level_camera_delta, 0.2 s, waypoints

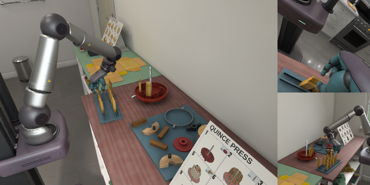R -252 591 957, 0 100 0, -97 0 -26, 5, tips 15 32 123, 16 61 124, 6 43 73, -10 40 65, -21 39 59. Base. Camera 736, -3 53 85, 100 5 0

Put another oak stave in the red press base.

R500527500500501500495t501509498i501491498m500500497r500500497l500500497 B500501500
